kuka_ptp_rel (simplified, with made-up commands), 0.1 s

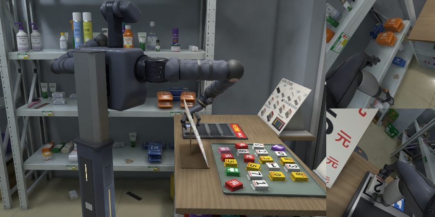R joints 91 54 -120 102 127 -58 -97, 399 -208 58, 0 0 -100, -55 83 0, 42, tips 15 18 124, 24 75 125, 6 75 125, -10 43 56, -22 42 51. L joints 25 81 8 139 81 -94 47, 384 325 329, 0 0 -100, -100 0 0, 96, tips 15 12 123, 21 -106 124, 4 -106 125, -12 -107 122, -28 -104 102. Torso joints 730. Base. Camera -928 -968 571, 79 56 -26, 58 -81 0

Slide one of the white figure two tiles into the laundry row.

R: PTP_REL {A1 -0.25, A2 -0.46, A3 -0.68, A4 0.76, A5 -2.33, A6 1.90, A7 1.39}
R: GRIP(27.4)
